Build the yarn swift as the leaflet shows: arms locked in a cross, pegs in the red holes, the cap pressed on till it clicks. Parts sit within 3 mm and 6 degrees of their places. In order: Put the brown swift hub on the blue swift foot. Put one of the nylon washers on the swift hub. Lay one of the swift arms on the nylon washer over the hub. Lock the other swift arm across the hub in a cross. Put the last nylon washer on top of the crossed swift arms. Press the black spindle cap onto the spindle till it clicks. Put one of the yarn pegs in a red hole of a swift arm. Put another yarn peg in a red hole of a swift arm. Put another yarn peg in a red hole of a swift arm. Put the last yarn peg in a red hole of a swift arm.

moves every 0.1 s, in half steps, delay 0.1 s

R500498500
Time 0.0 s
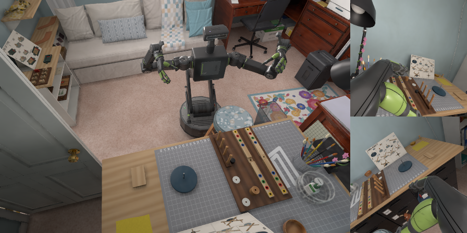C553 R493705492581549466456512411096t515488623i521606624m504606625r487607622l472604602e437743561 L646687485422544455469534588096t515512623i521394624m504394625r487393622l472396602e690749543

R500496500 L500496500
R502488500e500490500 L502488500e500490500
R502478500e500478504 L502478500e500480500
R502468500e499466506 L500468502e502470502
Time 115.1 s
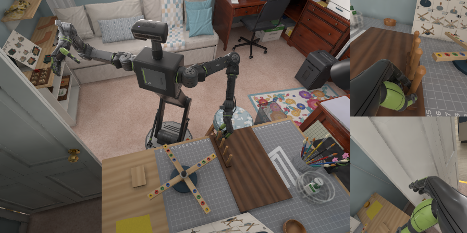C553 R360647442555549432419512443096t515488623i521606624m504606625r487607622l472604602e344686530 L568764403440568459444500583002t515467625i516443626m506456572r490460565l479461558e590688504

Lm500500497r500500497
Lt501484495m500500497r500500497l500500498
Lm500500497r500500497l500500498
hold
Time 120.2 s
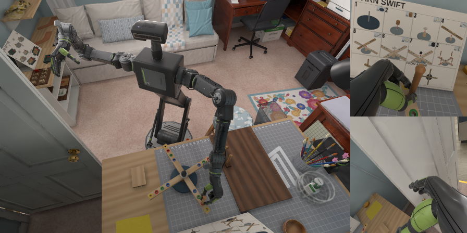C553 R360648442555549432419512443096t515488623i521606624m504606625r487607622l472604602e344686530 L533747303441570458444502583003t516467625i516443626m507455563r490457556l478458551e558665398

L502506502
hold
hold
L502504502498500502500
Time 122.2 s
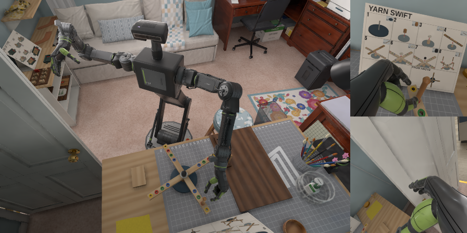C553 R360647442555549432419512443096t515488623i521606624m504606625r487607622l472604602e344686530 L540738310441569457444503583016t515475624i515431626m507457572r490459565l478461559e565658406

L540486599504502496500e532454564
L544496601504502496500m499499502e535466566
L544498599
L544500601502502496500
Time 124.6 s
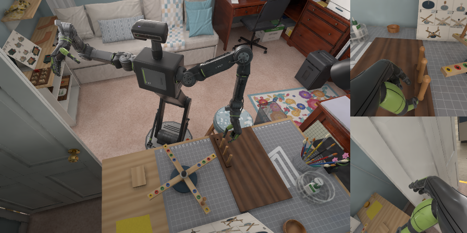C553 R360647442555549432419512443096t515488623i521606624m504606625r487607622l472604602e344686530 L577754394449579465444501583016t515475624i515432626m506457574r490460566l479461559e589650459

L482530484
L481528486
L483524488
L490512495
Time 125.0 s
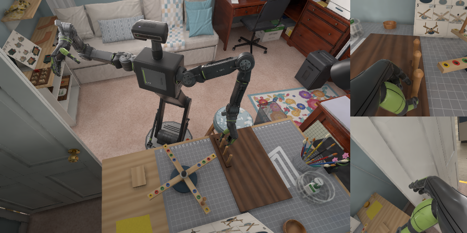C553 R360647442555549432419512443096t515488623i521606624m504606625r487607622l472604602e344686530 L573761391449579465444500583016t515475624i515432626m506457574r490460566l479461559e592656453

L496502500
hold
Lt499496500i500506500
hold
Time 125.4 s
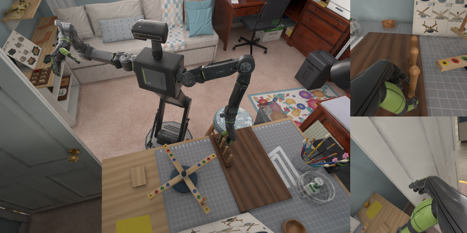C553 R360647442555549432419512443096t515488623i521606624m504606625r487607622l472604602e344686530 L572763390449579465444500583016t515475624i515432626m506457574r490460566l479461559e593658452

Lt500496500i500506500
Lt500496500i500506500
Lt500496500i500506500
Lt500496500i501507500
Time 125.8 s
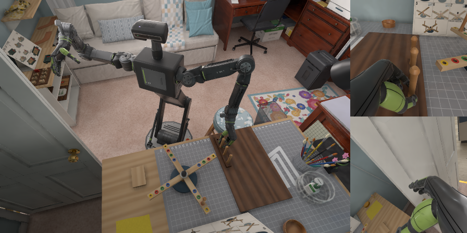C553 R360647442555549432419512443096t515488623i521606624m504606625r487607622l472604602e344686530 L572763390449579465444500583007t515469624i515440626m506456575r490460566l479461559e593658452

Lt500496500i501507499
Lt500498499i501505498m500500499
Lt501492497i502509496m500500498r500500498l500500499
Lt501486496i502513495m501500497r500500497l500500497
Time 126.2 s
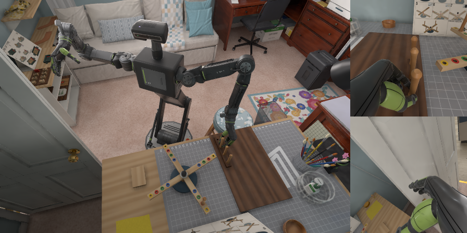C553 R360647442555549432419512443096t515488623i521606624m504606625r487607622l472604602e344686530 L572763390449579465444500583004t515469625i516443626m506456574r490460566l479461559e593658452

Lt502484495i502513495m501500497l501500497
Lm500500497r500500497
Lt502486496m500500497r500500497l501499498
Lm500500497l500500498
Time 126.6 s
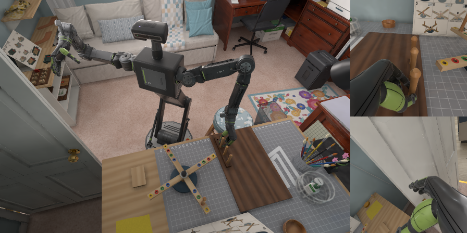C553 R360647442555549432419512443096t515488623i521606624m504606625r487607622l472604602e344686530 L572763390449579465444500583002t515467624i516444625m506456570r490460562l479461556e593658452

Lm500500497r500500497l500500498
Lm500500497l500500498
Lm500500497r500499497l500499498
L500500498
L498500498m500500497r500499498l500499498
hold
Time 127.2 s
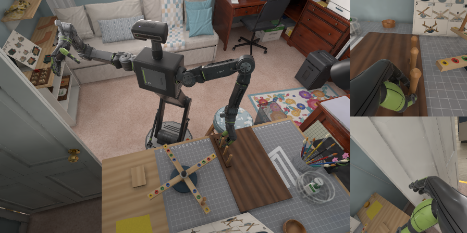C553 R360647442555549432419512443096t515488623i521606624m504606625r487607622l472604602e344686530 L572763390449579465444500583003t515467624i516444625m507456565r490459558l478460553e593658452

hold
L500500500m500499499r500499499l500499499
hold
L500490500
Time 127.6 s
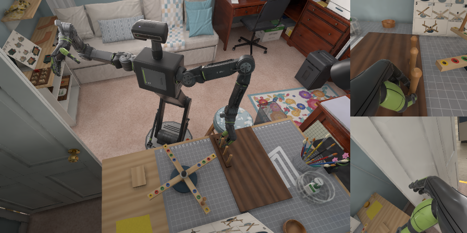C553 R360647442555549432419512443096t515488623i521606624m504606625r487607622l472604602e344686530 L572763390449579465444500583003t515467624i516444625m507455563r490459556l478459551e593658452

L500470500r499498499
L496454500
L490448503
L473444505
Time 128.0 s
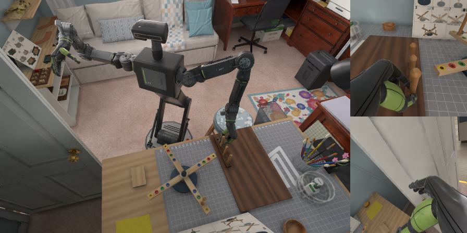C553 R360647442555549432419512443096t515488623i521606624m504606625r487607622l472604602e344686530 L571755390449579465444500583003t515467624i516444625m507455563r489457556l478458551e590651456

L453434507500498500500
L440436496502500500500
L437446471502510500500
L443460450502522502500
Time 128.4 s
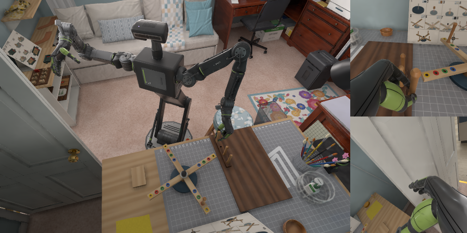C553 R360647442555549432419512443096t515488623i521606624m504606625r487607622l472604602e344686530 L559742389449579467445500584003t515467624i516444625m507455563r489457556l478458551e583640458

L452472439502532502500
L457478429502536502500
L456480421500538500500
L452480415500538500500
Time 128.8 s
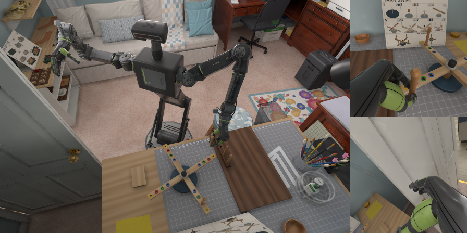C553 R360647442555549432419512443096t515488623i521606624m504606625r487607622l472604602e344686530 L548738375441579482469498595003t515467624i516444625m507455563r489457556l478458551e588648457

L451480413502538500500e557626476
L451478413502536500500
L446480416502538500500
L444484420502538502500
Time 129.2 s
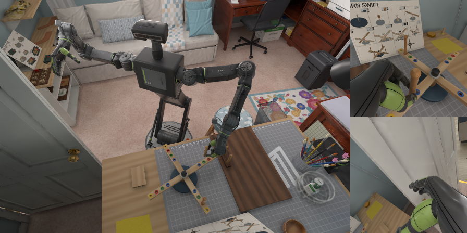C553 R361647442555549432419512443096t515488623i521606624m504606625r487607622l472604602e344686530 L539734359438579498493497600003t515467624i516444625m507455563r489457556l478458551e596668451

L441488424502538502500
L437492429502534500500
L430498433502528500500
L422506438502518500500
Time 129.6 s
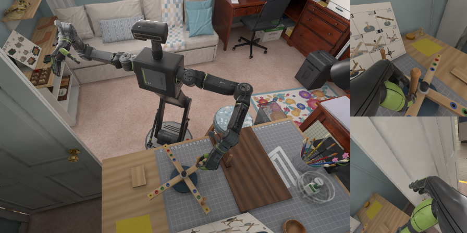C553 R360647442555549432419512443096t515488623i521606624m504606625r487607622l472604602e344686530 L526732343440578517521495598003t515467624i516444625m507455563r489457556l478458551e593688430

L414512441500508500500
L405518446
L402524454
L402528460
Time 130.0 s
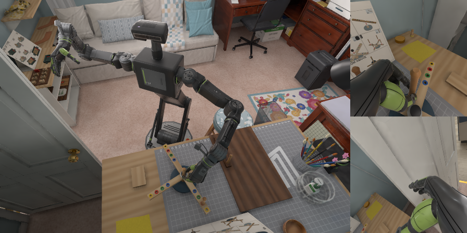C553 R360647442555549432419512443096t515488623i521606624m504606625r487607622l472604602e344686530 L507735330441578521527494596003t515467624i516444625m507455563r489457556l478458551e579702412

L402530460e427524444
L401530462500500500500e423518448
L405528462
L421524468
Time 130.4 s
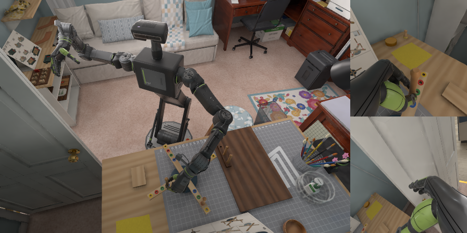C553 R360647442555549432419512443096t515488623i521606624m504606625r487607622l472604602e344686530 L486742321441578522528494596003t515467624i516444625m507455563r489457556l478458551e563708400

L442518478
L467508489
L488502497
hold
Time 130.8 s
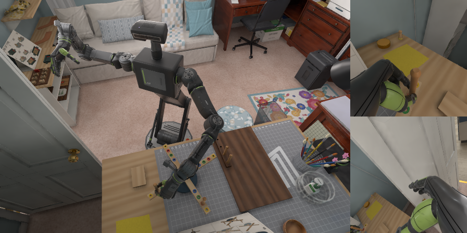C553 R360648442555549432419512443096t515488623i521606624m504606625r487607622l472604602e344686530 L475745316441578522527494596003t515467624i516444625m507455563r489457556l478458551e551711394

hold
hold
hold
hold
L504498502
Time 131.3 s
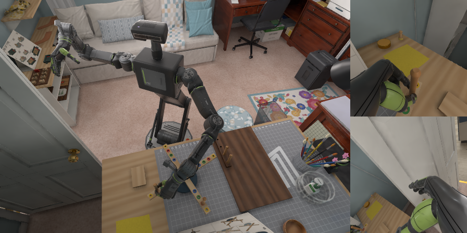C553 R360647442555549432419512443096t515488623i521606624m504606625r487607622l472604602e344686530 L475745316441578521527494596003t515467624i516444625m507455563r489457556l478458551e551711394

hold
hold
hold
L496500500498500498500
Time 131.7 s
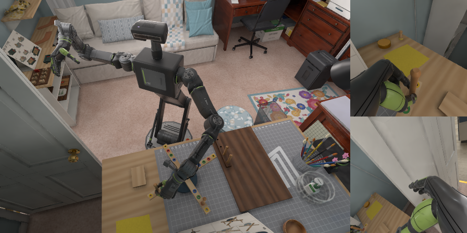C553 R360647442555549432419512443096t515488623i521606624m504606625r487607622l472604602e344686530 L475745316441578521527494596003t515467624i516444625m507455563r489457556l478458551e551711394

L490504497
L492506499498500498500
L496508500
L500510500
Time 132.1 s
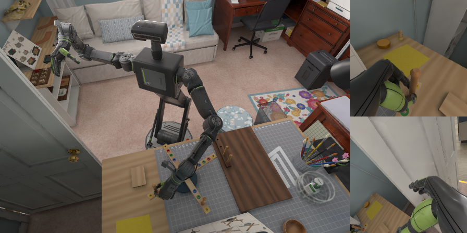C553 R360647442555549432419512443096t515488623i521606624m504606625r487607622l472604602e344686530 L473747316442579520527495596003t515467624i516444625m507455563r489457556l478458551e549711393

L502512502
hold
hold
hold
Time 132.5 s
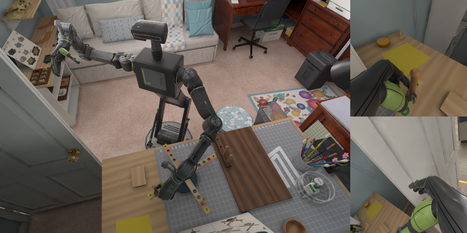C553 R360647442555549432419512443096t515488623i521606624m504606625r487607622l472604602e344686530 L473749316442579520527495596003t515467624i516444625m507455563r489457556l478458551e549712393

hold
L502506502
L502512502t502489497i502510497
L502510502t501496499i501503499
Lt500501500i500499500
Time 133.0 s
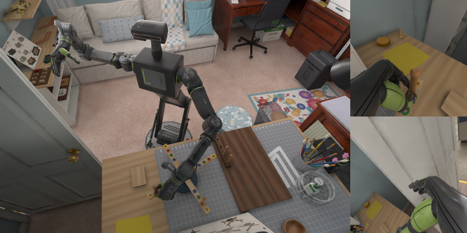C553 R360647442555549432419512443096t515488623i521606624m504606625r487607622l472604602e344686530 L473751316442579520527495596004t516467624i516443626m507455563r489457556l478458551e549713394

Lt499503500i499497500
Lt500505500i499496500
Lt500509500i499489499m500502503r500502504l501502504
Lt500505500i499491499m500501503l500501503
